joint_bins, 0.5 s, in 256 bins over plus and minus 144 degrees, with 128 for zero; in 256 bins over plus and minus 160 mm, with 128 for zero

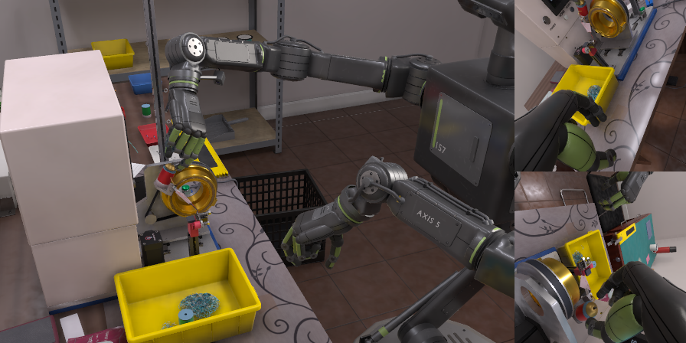R joints 97 31 -76 52 111 -80 -96, 649 -189 244, 51 0 -86, -28 95 -17, 19, tips 15 23 124, 15 70 125, 6 43 75, -10 40 66, -21 39 60. L joints 88 47 -84 119 68 -65 41, 459 91 142, -1 0 -100, -81 58 0, 42, tips 15 -19 125, 24 -76 126, 6 -76 126, -10 -40 66, -21 -39 60. Torso joints 311. Camera 826 804 811, -29 -81 -52, -94 34 0

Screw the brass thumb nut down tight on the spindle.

127 127 128 126 128 128 126 49 128 128 128 128 128 128 128 128 128 128 128 128 128 128 128 128 128 128 128 128 128 128 112 128 128 128 128 128 128 128 128 128 128 128 128 128 128 128 128
